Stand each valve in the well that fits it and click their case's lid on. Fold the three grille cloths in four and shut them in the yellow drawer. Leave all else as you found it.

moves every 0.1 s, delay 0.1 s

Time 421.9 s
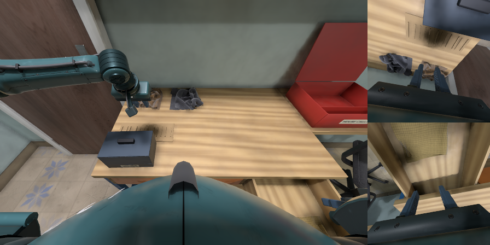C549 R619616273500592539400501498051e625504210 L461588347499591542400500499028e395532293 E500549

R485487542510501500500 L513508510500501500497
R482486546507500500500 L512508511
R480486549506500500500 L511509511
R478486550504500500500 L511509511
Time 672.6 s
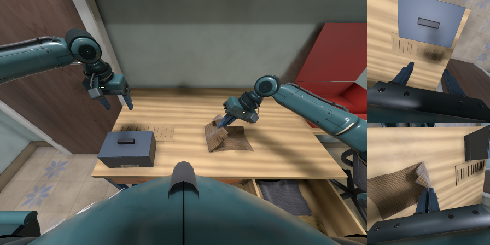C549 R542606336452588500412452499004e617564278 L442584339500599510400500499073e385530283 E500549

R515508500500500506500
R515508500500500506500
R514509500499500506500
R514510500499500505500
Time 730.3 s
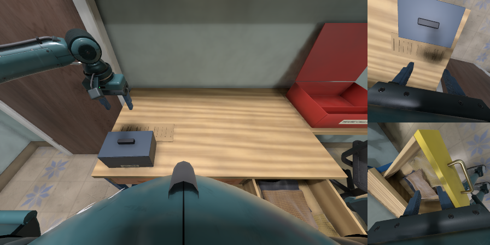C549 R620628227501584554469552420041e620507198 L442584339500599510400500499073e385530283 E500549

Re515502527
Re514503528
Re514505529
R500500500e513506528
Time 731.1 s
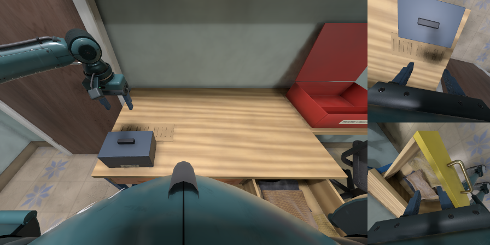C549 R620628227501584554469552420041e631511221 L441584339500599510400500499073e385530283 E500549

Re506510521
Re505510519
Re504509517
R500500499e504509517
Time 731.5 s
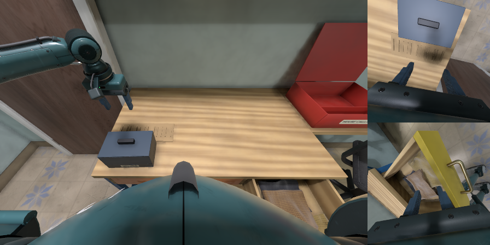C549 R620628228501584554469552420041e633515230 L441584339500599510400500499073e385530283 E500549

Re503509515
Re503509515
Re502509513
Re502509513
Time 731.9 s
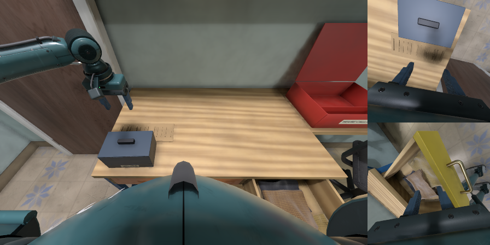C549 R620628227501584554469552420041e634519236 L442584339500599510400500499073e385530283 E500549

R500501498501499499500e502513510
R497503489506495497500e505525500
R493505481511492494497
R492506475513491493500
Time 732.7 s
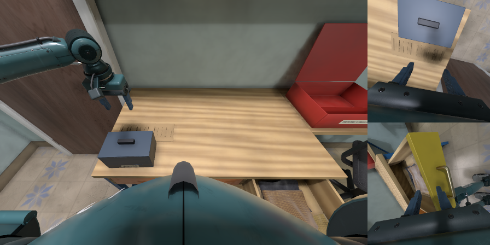C549 R614632211500565576493576435035e635551225 L441584339500599510400500499073e385530283 E500549

R491516477510496495500
R492520481507498497500
R493521485505499498500
R494519489503500499500e489516483
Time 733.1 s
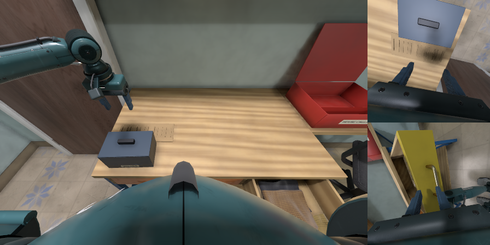C549 R611640203499555583500583445035e629566215 L441584339500599510400500499073e385530283 E500549

R496516492502500500500e492508484
R498510495e495503489
R499505498e498501495
Re500498498
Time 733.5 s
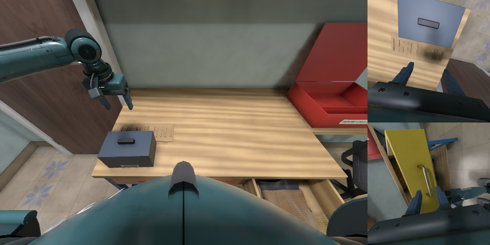C549 R610645200499554584500584446035e626568210 L441584339500599510400500499073e385530283 E500549

hold
R500500500
hold
hold
R500501502
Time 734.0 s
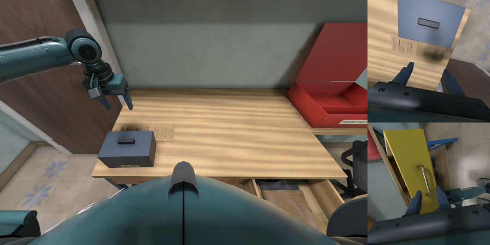C549 R610645200499554584500584446035e626568210 L441584339500599510400500499073e385530283 E500549

R500503505
R500506511
R500509516
R500512520
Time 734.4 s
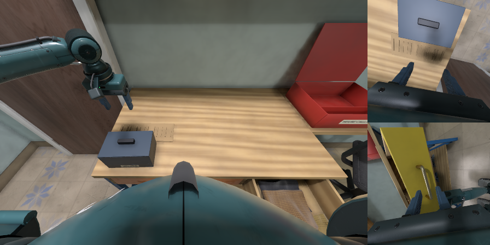C549 R609647205499554584500584446035e627568211 L442584339500599510400500499073e385530283 E500549

R500513522500500500497
R500511520
R500509516
R500506511
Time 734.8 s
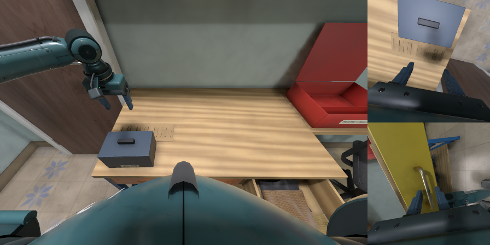C549 R609652213499554584500584446032e628568214 L441584339500599510400500499073e385530283 E500549

R500503506
hold
hold
R500500500500500500491
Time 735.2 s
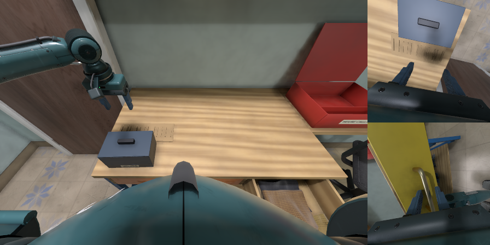C549 R610653215499554584500584446032e628568215 L442584339500599510400500499073e385530283 E500549

hold
R500500500500500500491
R500500500500500500491
R500500500500500500492
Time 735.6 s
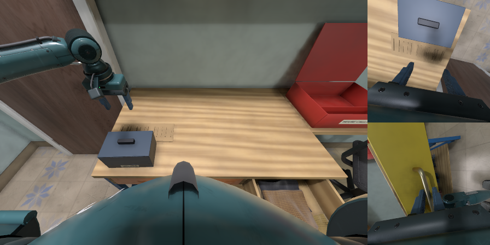C549 R610653215499554584500584446014e628568215 L441584339500599510400500499073e385530283 E500549

R500500500500500500494
R500500500500500500496
hold
R500500500500500501496
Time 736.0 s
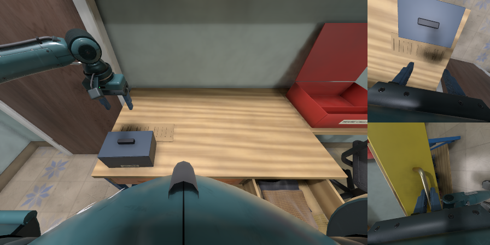C549 R610653215499554584501584446010e628568215 L441584339500599510400500499073e385530283 E500549

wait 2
R500500501
R500500503
R500500507
R500500513
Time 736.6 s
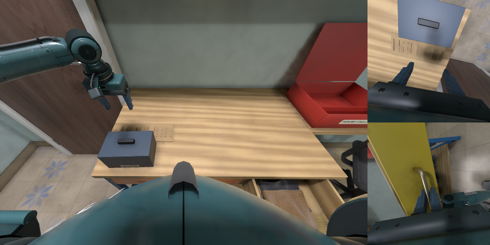C549 R610653216499554584501584446010e628567216 L442584339500599510400500499073e385530283 E500549

R500500518
R500500522
R500500524
R500500525
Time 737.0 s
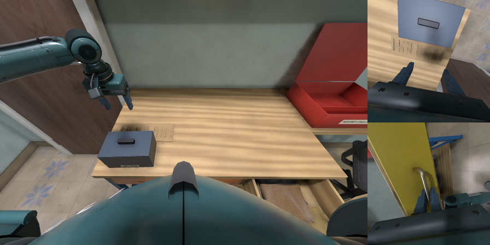C549 R610653224499554584502584446010e630564219 L441584339500599510400500499073e385530283 E500549

R500500525
R500500525
R500500525
R500500525
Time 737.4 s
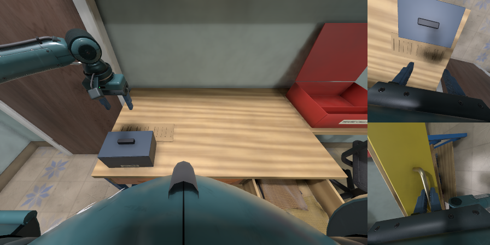C549 R610653234499554584502584446010e632561223 L442584339500599510400500499073e385530283 E500549

R500500524
R500500524
R500500524
R500500524
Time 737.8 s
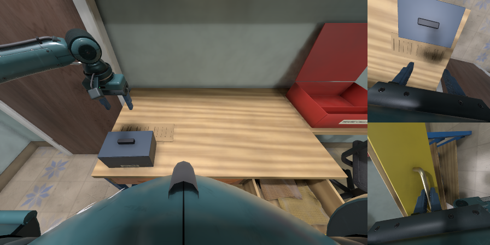C549 R610653244499554584501584446010e633558226 L442584339500599510400500499073e385530283 E500549

R500500524
R500500524
R500500524
R500500524
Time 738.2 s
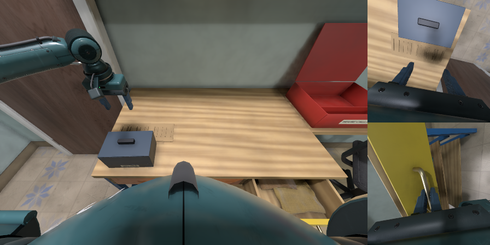C549 R610653254499554584501584446010e634556228 L442584339500599510400500499073e385530283 E500549

R500500524
R500500523
R500500524
R500500524
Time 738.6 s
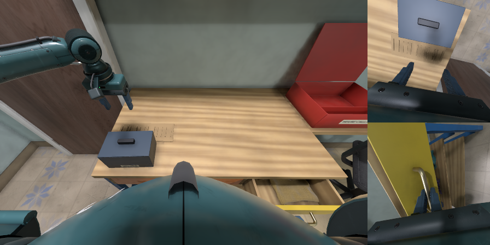C549 R610653264499554584501584446010e635554230 L441584339500599510400500499073e385530283 E500549

R500500524
R500500523
R500500523
R500500524
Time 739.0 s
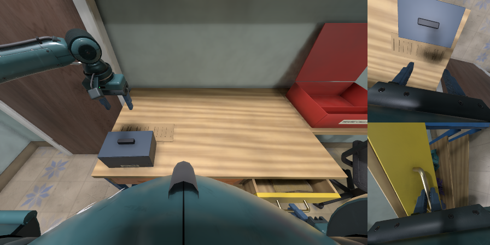C549 R610653274499554584501584446010e635553232 L442584339500599510400500499073e385530283 E500549

R500500523
R500500522
R500500518500500501500
R500500514
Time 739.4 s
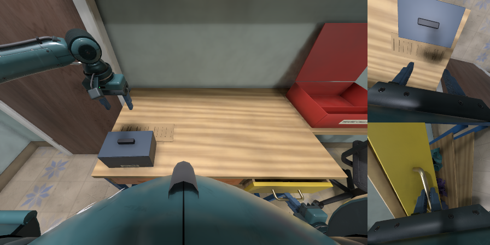C549 R610653283499554584502584446010e635553233 L442584339500599510400500499073e385530283 E500549

R500500509
R500500505
hold
hold
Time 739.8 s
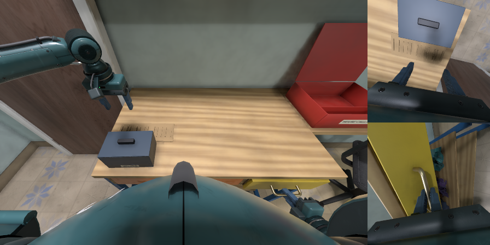C549 R610653285499554584502584446010e635553233 L442584339500599510400500499073e385530283 E500549

hold
R500500501
hold
R500500503
R500500504
R500500505
R500500505
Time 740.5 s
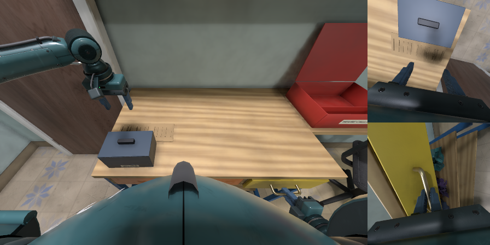C549 R610653286499554584502584446010e635553234 L441584339500599510400500499073e385530283 E500549

R500500506
R500500506
R500500506
R500500506
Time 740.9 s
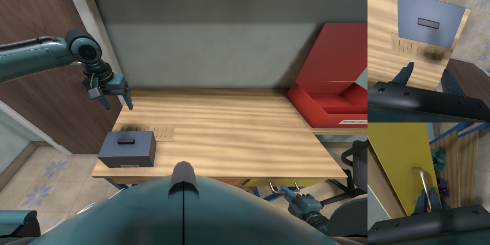C549 R610653289499554584502584446010e635553234 L442584339500599510400500499073e385530283 E500549

R500500505
R500500504
R500500503
hold
hold
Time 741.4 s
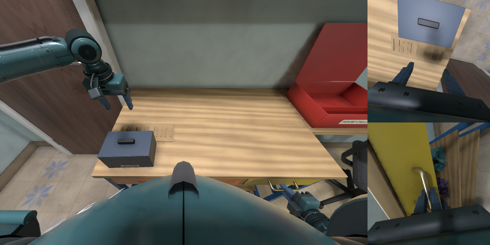C549 R610653290499554584502584446010e635553234 L442584339500599510400500499073e385530283 E500549

R500500503500501501524
hold
hold
R500500499500500501500
hold
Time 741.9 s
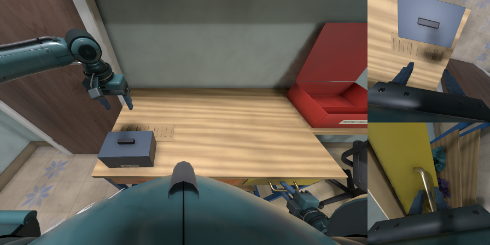C549 R610653290499554584500584446033e635553234 L442584339500599510400500499073e385530283 E500549

hold
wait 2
R501499498
R500498496
R500495491
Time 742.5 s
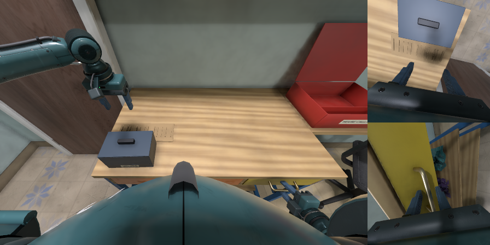C549 R610653290499554584500584446034e635553234 L441584339500599510400500499073e385530283 E500549

R500492486500500500503
R500489481
R501486478
R501483475
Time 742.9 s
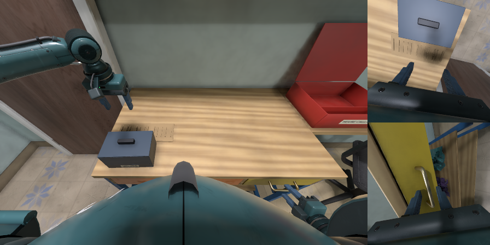C549 R610649283499554584500584446037e636548234 L441584339500599510400500499073e385530283 E500549

R502482474500500500507
R502482475
R502483475500500500504
R502483476
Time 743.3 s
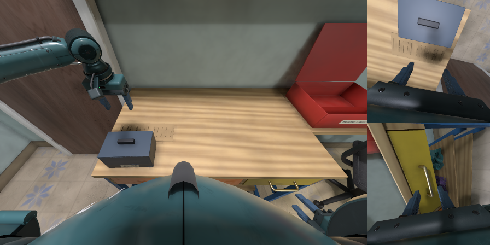C549 R611641272499554584500584446047e636540234 L442584339500599510400500499073e385530283 E500549

R503483477
R503486481
R501489486501500500500
R501493491
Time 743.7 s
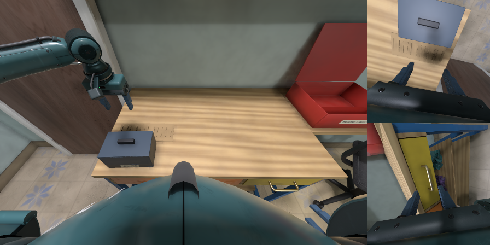C549 R612634263499554584500584446048e636536235 L441584339500599510400500499073e385530283 E500549

R501497495500500500503
R500499498
hold
hold
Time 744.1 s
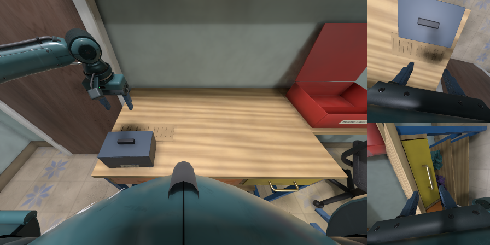C549 R612633261499554584500584446051e636535235 L442584339500599510400500499073e385530283 E500549

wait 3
L501502500
L501505501499500500500
L503511503
L506517505498500500500
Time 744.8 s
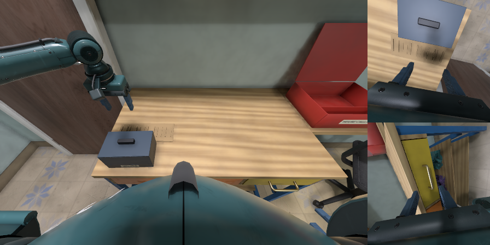C549 R612633261499554584500584446051e636535235 L442586339500600509400500499073e386531284 E500549

L508524507497500500500
L509529509496500500500
L509532509496500500500e515510515
L509533509497500500500e513511513
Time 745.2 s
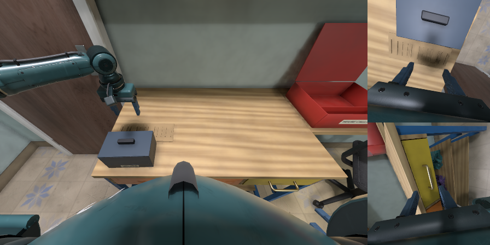C549 R612633261499554584500584446051e636535235 L446598343500600503400500499073e391535290 E500549

L508534507497500500500e512512511
L507535505
L504535503499500500500
L502533502
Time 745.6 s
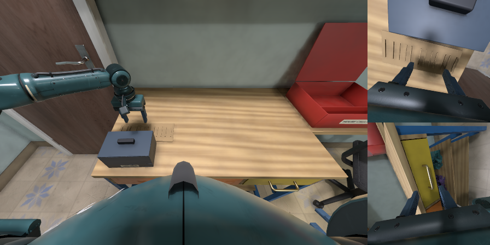C549 R612633261499554584500584446051e636535235 L449613345500600500400500499073e396541294 E500549

L501529501
L502522500
L501513500
L500507500
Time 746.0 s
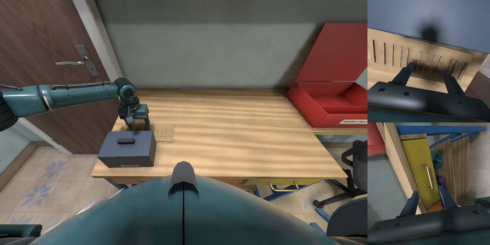C549 R612633261499554584500584446051e636535235 L449623345500600500400500499073e398546295 E500549

hold
hold
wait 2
L500501500
L500502499
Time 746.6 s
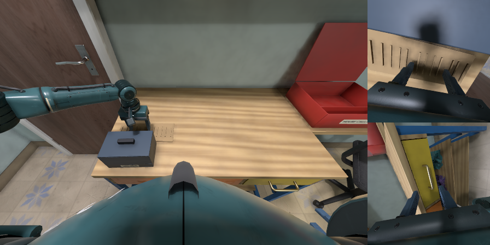C549 R612633261499554584500584446051e636535235 L449624345500600500400500499073e398546295 E500549

L501504499
L501505499
L500506499
L500506499
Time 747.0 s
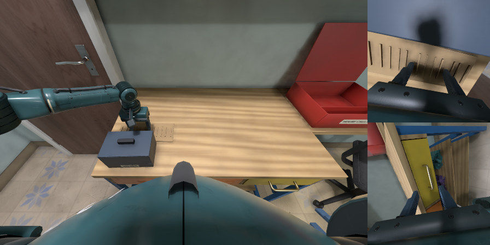C549 R612633261499554584500584446051e636535235 L449626345500600500400500499073e398547295 E500549

L500506499
L500506499
L500505499
hold
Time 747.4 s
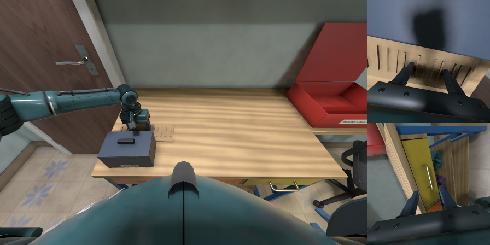C549 R612633261499554584500584446051e636535235 L449628344500600500400500499073e398548295 E500549

L500502500
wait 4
L500501500
hold
L500500500
hold
hold
L501500500500500500495
hold
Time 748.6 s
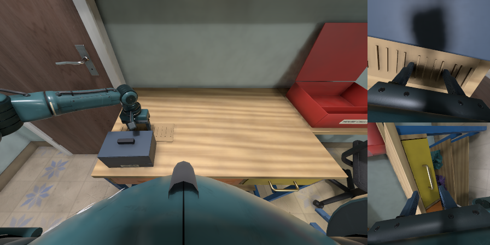C549 R612633261499554584500584446051e636535235 L449628344500600500400500499069e398548295 E500549

L500500500500500500495
hold
L499500500500500500495
L500500500
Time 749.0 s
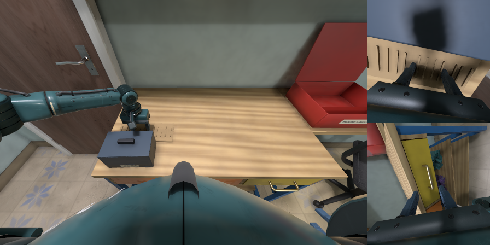C549 R612633261499554584500584446051e636535235 L449628344500600500400500499060e398548295 E500549

L500500500500500500495
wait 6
L500499500
L501497501
L501495502
L503493504
L504493505
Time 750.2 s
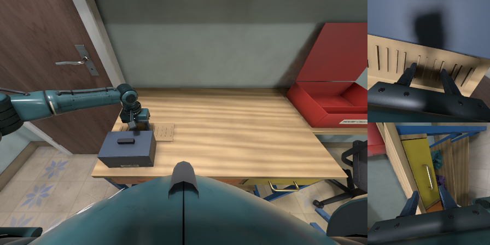C549 R612633261499554584500584446051e636535235 L450627345500600500400500499060e399548295 E500549

L504493505
L504494505
L505495505e505495504
L504497504
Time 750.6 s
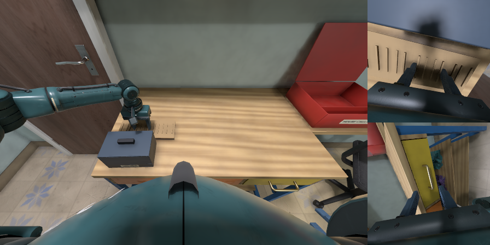C549 R612633261499554584500584446051e636535235 L452624347500600500400500499060e401546297 E500549

L502498503
L501499501
hold
hold
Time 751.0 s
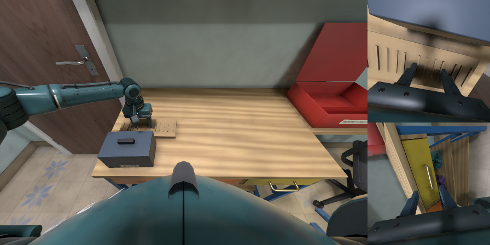C549 R612633261499554584500584446051e636535235 L453623348500600500400500499060e401546297 E500549

hold
L502499501
L504499501
L509499501
L514499501
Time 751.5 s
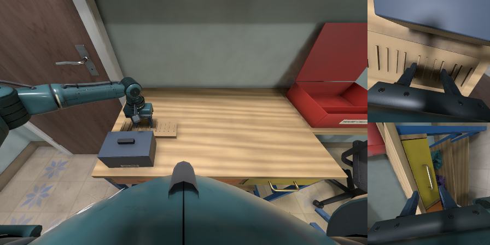C549 R612633261499554584500584446051e636535235 L455623348500600500400500499060e403546298 E500549

L520498501
L524497502
L527497502
L528498501
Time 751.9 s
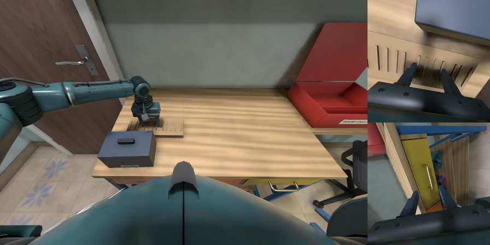C549 R612633261499554584500584446051e636535235 L465622349500600500400500500060e410547302 E500549

L528499500e520500509
L529499500e520499508
L529499500e521499508
L529499499
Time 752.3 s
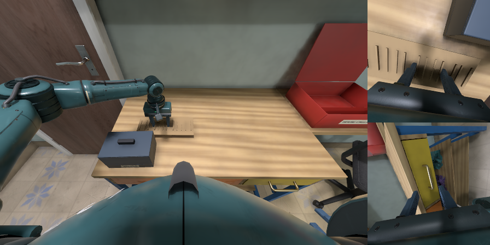C549 R612633261499554584500584446051e636535235 L477622349500600500400500499060e419547306 E500549

L529499499
L528500499
L528500499
L529500499
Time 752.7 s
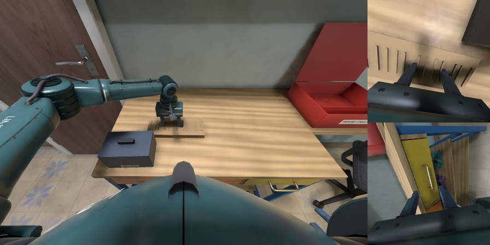C549 R612633261499554584500584446051e636535235 L489622349500600500400500499060e429548309 E500549

L529500499
L528500499
L528499498e524499502
L528500497e524499501
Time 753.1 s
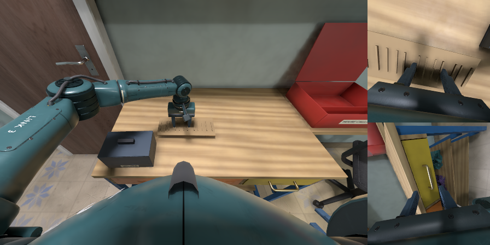C549 R612633261499554584500584446051e636535235 L502622348500600500400500499060e440549310 E500549

L527500495500501499500e523499501
L527500491500502499500e521502500
L526499489500503500500e520502499
L526500488500503500500
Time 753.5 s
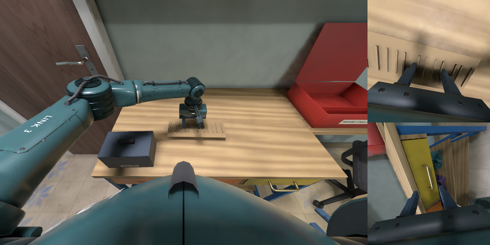C549 R612633261499554584500584446051e636535235 L513622345500600500400500502060e449550310 E500549

L526500488500503500500
L526501488500503500500
L526500488500502500500
L526500488500502500500
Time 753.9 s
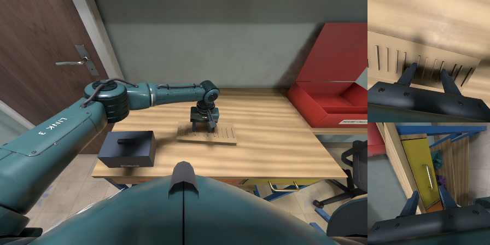C549 R612633261499554584500584446051e636535235 L525622340500600500400500506060e459551308 E500549

L525500488500503500500
L525501487500503499500
L525503486500502499500
L524504486e522500493
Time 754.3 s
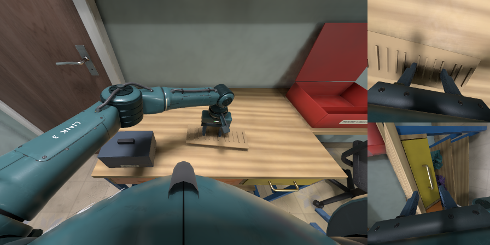C549 R612633261499554584500584446051e636535235 L536623334500600500400500510060e468552306 E500549

L522504485501501500500
L520504486
L517505488500500500500
L514504490
